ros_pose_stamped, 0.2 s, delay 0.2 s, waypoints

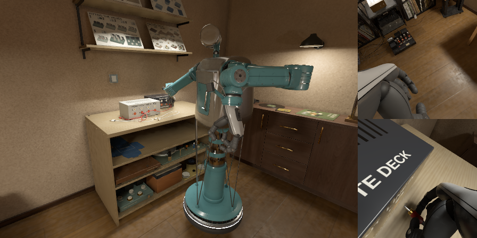R 182 -755 863, 36 -7 -93, -86 -40 -31, 1, tips 19 35 106, 20 56 108, 6 45 63. L 336 593 1028, 43 -33 -84, 38 -78 50, 12, tips 17 -28 106, 17 -66 108, 6 -44 74. Base. Camera 599 1067 1276, -26 -92 -29, -96 27 1
right_pose: {position: {x: 0.1820, y: -0.7547, z: 0.8632}, orientation: {x: -0.818, y: 0.544, z: -0.173, w: 0.072}}
right_gripper: {position: 0.0008}
right_thumb: {thumb_x: 0.0189, thumb_y: 0.0348, thumb_z: 0.1058}
right_index: {index_x: 0.0199, index_y: 0.0558, index_z: 0.1079}
right_middle: {middle_x: 0.0064, middle_y: 0.0454, middle_z: 0.0627}
left_pose: {position: {x: 0.3357, y: 0.5932, z: 1.0283}, orientation: {x: 0.928, y: 0.245, z: 0.175, w: 0.222}}
left_gripper: {position: 0.0121}
left_thumb: {thumb_x: 0.0169, thumb_y: -0.0279, thumb_z: 0.1065}
left_index: {index_x: 0.0174, index_y: -0.0664, index_z: 0.1081}
left_middle: {middle_x: 0.0063, middle_y: -0.0436, middle_z: 0.0742}
base: {forward: 0.0000, left: 0.0000, turn_left: 0.000}

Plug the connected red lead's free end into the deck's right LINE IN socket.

right_pose: {position: {x: 0.1806, y: -0.7523, z: 0.8632}, orientation: {x: -0.816, y: 0.547, z: -0.168, w: 0.074}}
right_gripper: {position: 0.0003}
right_thumb: {thumb_x: 0.0204, thumb_y: 0.0417, thumb_z: 0.1032}
right_index: {index_x: 0.0203, index_y: 0.0482, index_z: 0.1031}
right_middle: {middle_x: 0.0064, middle_y: 0.0447, middle_z: 0.0625}
left_pose: {position: {x: 0.3365, y: 0.5929, z: 1.0286}, orientation: {x: 0.928, y: 0.244, z: 0.173, w: 0.224}}
left_thumb: {thumb_x: 0.0169, thumb_y: -0.0280, thumb_z: 0.1065}
left_middle: {middle_x: 0.0063, middle_y: -0.0439, middle_z: 0.0734}
base: {forward: -0.0001, left: 0.0005, turn_left: 0.000}
